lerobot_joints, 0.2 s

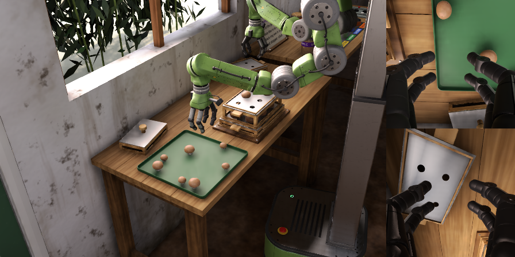R joints 30 -21 76 51 129 135 -65, 429 -397 130, 0 0 -100, -96 26 0, 54, tips 18 -35 147, 18 35 147, -18 35 147, -18 -35 147. L joints 11 -17 59 65 128 138 11, 464 273 98, -1 -1 -100, 26 96 -1, 46, tips 19 31 147, 18 -31 147, -18 -31 147, -18 31 147. Torso joints 748. Base. Camera -37 1559 960, 33 -78 -54, -93 -36 -5
{"right_j1.pos": 29.7, "right_j2.pos": -21.2, "right_j3.pos": 76.3, "right_j4.pos": 51.4, "right_j5.pos": 129.3, "right_j6.pos": 135.4, "right_j7.pos": -65.0, "right_grip.pos": 43, "right_thumb_x.pos": 18.4, "right_thumb_y.pos": -34.9, "right_thumb_z.pos": 146.8, "right_index_x.pos": 18.4, "right_index_y.pos": 34.9, "right_index_z.pos": 146.8, "right_middle_x.pos": -18.4, "right_middle_y.pos": 35.2, "right_middle_z.pos": 146.9, "right_ring_x.pos": -18.4, "right_ring_y.pos": -35.0, "right_ring_z.pos": 146.7, "left_j1.pos": 11.4, "left_j2.pos": -17.1, "left_j3.pos": 59.2, "left_j4.pos": 65.3, "left_j5.pos": 127.7, "left_j6.pos": 138.1, "left_j7.pos": 10.7, "left_grip.pos": 36, "left_thumb_x.pos": 18.5, "left_thumb_y.pos": 31.1, "left_thumb_z.pos": 146.8, "left_index_x.pos": 18.4, "left_index_y.pos": -30.5, "left_index_z.pos": 146.9, "left_middle_x.pos": -18.4, "left_middle_y.pos": -31.2, "left_middle_z.pos": 147.0, "left_ring_x.pos": -18.4, "left_ring_y.pos": 30.8, "left_ring_z.pos": 146.6, "t1.pos": 747.6, "forward.pos": 0.0, "left.pos": 0.0, "turn_left.pos": 0.0}

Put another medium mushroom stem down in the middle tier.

{"right_j1.pos": 29.7, "right_j2.pos": -21.2, "right_j3.pos": 76.4, "right_j4.pos": 51.4, "right_j5.pos": 129.3, "right_j6.pos": 135.4, "right_j7.pos": -65.1, "right_grip.pos": 43, "right_thumb_x.pos": 18.4, "right_thumb_y.pos": -34.7, "right_thumb_z.pos": 147.0, "right_index_x.pos": 18.4, "right_index_y.pos": 34.4, "right_index_z.pos": 146.5, "right_middle_x.pos": -18.4, "right_middle_y.pos": 34.8, "right_middle_z.pos": 146.7, "right_ring_x.pos": -18.4, "right_ring_y.pos": -35.5, "right_ring_z.pos": 146.6, "left_j1.pos": 16.7, "left_j2.pos": -9.6, "left_j3.pos": 53.2, "left_j4.pos": 60.9, "left_j5.pos": 131.5, "left_j6.pos": 132.0, "left_j7.pos": 9.6, "left_grip.pos": 36, "left_thumb_x.pos": 18.5, "left_thumb_y.pos": 31.2, "left_thumb_z.pos": 146.8, "left_index_x.pos": 18.4, "left_index_y.pos": -30.5, "left_index_z.pos": 146.8, "left_middle_x.pos": -18.4, "left_middle_y.pos": -31.3, "left_middle_z.pos": 146.9, "left_ring_x.pos": -18.4, "left_ring_y.pos": 31.2, "left_ring_z.pos": 147.2, "t1.pos": 747.6, "forward.pos": 0.1, "left.pos": 0.0, "turn_left.pos": 0.0}
